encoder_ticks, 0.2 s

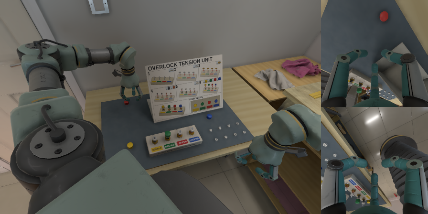R joints 89 12 -103 97 -120 91 51, 464 2 137, 0 0 -100, -99 -12 0, 36, tips 0 -26 132, 23 13 133, -23 13 133. L joints 77 86 -92 92 -118 89 27, 368 581 129, 0 -1 -100, 68 73 0, 38, tips 0 27 146, 23 -14 147, -24 -13 147. Torso joints 388. Base. Head 47 46. Camera 80 62 663, 47 50 -73, 73 -68 0
3063,2190,872,3146,684,3087,2624,36,0,-26,132,23,13,133,-23,13,133,2930,3027,998,3096,710,3065,2355,38,0,27,146,23,-14,147,-24,-13,147,388,0,0,2048,2582,2577

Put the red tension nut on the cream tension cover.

3063,2190,872,3145,684,3087,2623,36,0,-26,132,23,12,132,-23,13,133,2912,3007,994,2928,760,3037,2218,38,0,27,146,23,-14,147,-24,-13,147,389,0,0,2048,2582,2577
